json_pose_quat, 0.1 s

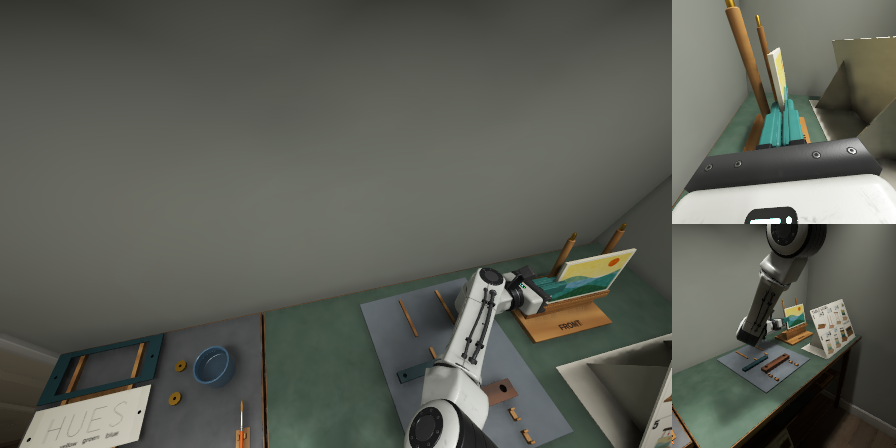R 839 -349 162, 22 -98 0, -94 -21 26, 5. Base. Camera 522 195 720, 68 0 -73, 1 -100 0
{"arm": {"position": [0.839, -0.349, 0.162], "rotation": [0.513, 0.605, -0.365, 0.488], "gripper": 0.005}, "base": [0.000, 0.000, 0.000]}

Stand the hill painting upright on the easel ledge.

{"arm": {"position": [0.843, -0.347, 0.160], "rotation": [0.513, 0.604, -0.364, 0.489], "gripper": 0.000}}
